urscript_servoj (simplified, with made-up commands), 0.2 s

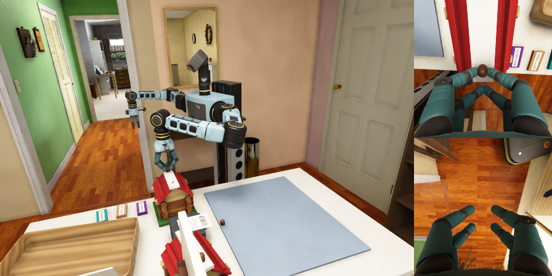R joints 94 109 -87 108 91 -98 -75, 309 -539 159, 0 0 -100, 26 96 0, 26, tips 18 -21 131, 19 21 131, -19 22 131, -19 -21 131. L joints 86 61 -74 113 -88 102 36, 435 245 185, 1 1 -100, 96 -27 0, 11, tips 19 13 129, 19 -14 130, -19 -3 130, -19 6 129. Torso joints 655. Base. Camera 806 1147 674, -51 -78 -36, -82 56 -5
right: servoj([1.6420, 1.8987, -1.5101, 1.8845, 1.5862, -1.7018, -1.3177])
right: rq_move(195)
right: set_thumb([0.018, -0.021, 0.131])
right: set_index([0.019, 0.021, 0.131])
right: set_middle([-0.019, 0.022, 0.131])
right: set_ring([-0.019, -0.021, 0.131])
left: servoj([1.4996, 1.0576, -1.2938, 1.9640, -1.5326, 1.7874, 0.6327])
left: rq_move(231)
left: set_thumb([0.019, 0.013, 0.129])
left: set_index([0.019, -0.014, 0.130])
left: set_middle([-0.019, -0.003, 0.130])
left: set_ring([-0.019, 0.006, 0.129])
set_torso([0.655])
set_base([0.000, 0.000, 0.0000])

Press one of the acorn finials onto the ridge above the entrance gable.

right: servoj([1.6430, 1.8986, -1.5080, 1.8835, 1.5869, -1.7046, -1.3185])
right: set_middle([-0.019, 0.021, 0.131])
left: servoj([1.5014, 1.0601, -1.2877, 1.9600, -1.5196, 1.7902, 0.6286])
left: rq_move(255)
left: set_thumb([0.018, -0.016, 0.111])
left: set_index([0.019, 0.028, 0.098])
left: set_middle([-0.019, 0.036, 0.093])
left: set_ring([-0.019, -0.032, 0.095])
